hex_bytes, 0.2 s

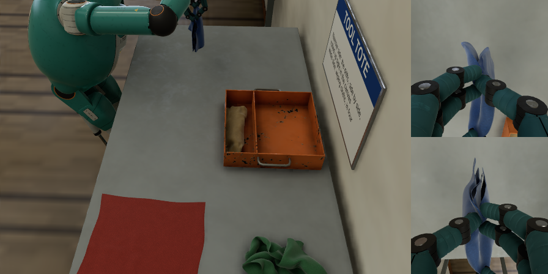R -42 779 1418, 0 100 8, -100 0 4, 0, tips 0 -7 145, 12 9 145, -12 6 147. L -39 779 1522, -1 100 -9, 100 0 -4, 0, tips 0 4 146, 12 -6 147, -12 -4 147. Base. Camera 1022, 0 71 70, 100 0 0

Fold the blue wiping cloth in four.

800800800800800800FFF800800800800800800800800800800800800800800800FED80080080080080080080080080082F733800
